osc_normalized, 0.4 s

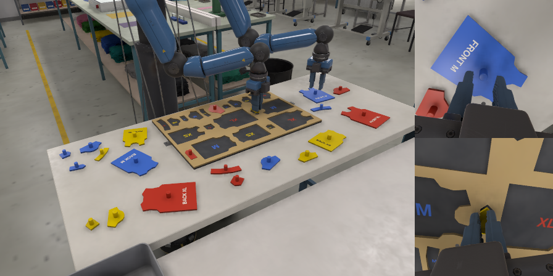R 430 59 37, 0 0 -100, 1 -100 0, 10. L 523 378 46, 0 0 -100, -99 -13 0, 31. Base. Camera 1100 -909 630, -60 60 -53, 73 68 -4

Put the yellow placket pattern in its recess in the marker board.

[-0.007, 0.001, -0.051, 0.000, 0.000, 0.000, 1.00, 0.001, -0.003, -0.140, 0.000, 0.000, 0.000, 0.35, 0.000, 0.000, 0.000]
